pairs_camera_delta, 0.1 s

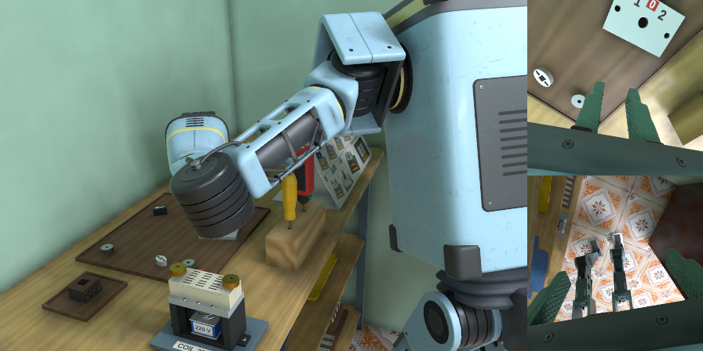R 508 -231 1168, 4 92 40, 98 -11 15, 110. L -122 96 1016, 4 92 39, 100 -7 7, 26. Base. Camera 572, -4 -92 -39

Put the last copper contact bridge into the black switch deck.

R: position x=+0 y=+0 z=+0 | L: position x=-9 y=+37 z=-47 rotation rx=-0.2 ry=-1.9 rz=-0.6 | base forward=+0 left=+0 turn_left=+0.0
